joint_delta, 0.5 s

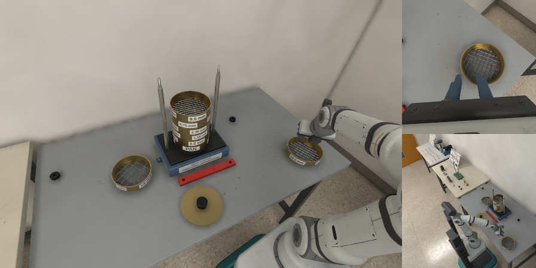R joints 42 -19 136 -3 33 8, 326 -250 910, 35 -36 -87, -73 -68 -1, 30. Torso joints 278. Base. Camera 68 422 1489, 59 -40 -70, -53 -85 3

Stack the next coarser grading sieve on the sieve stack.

R702594528702394165500 B500500500
